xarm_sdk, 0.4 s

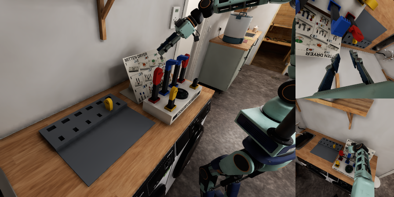R 444 480 355, 13 65 -75, -98 19 0, 40. Base. Camera -300 810 604, 76 -29 -58, -29 -95 9
arm.set_servo_cartesian([443.8, 479.7, 354.8, -179.7, 41.4, -101.0])
arm.set_gripper_position(245)
base.move(0.0, 0.0, 0.0)

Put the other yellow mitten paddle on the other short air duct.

arm.set_servo_cartesian([400.4, 565.7, 338.6, -179.4, 43.0, -115.8])
base.move(-0.1, 0.1, 0.0)
